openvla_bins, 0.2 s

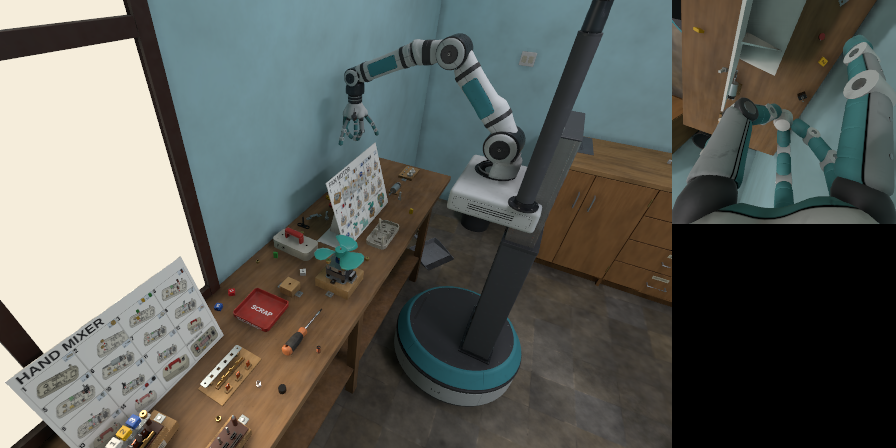R 86 -389 1592, 4 81 58, -52 -48 71, 20, tips 0 -19 147, 94 -30 143, 10 14 146, -11 14 147, -94 -30 143. Base. Camera 958, 2 -80 -60

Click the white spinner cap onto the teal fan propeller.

125 132 95 128 127 130 8 128 128 128 128 128 128 128 128 128 128 128 128 128 128 128 128 128 128
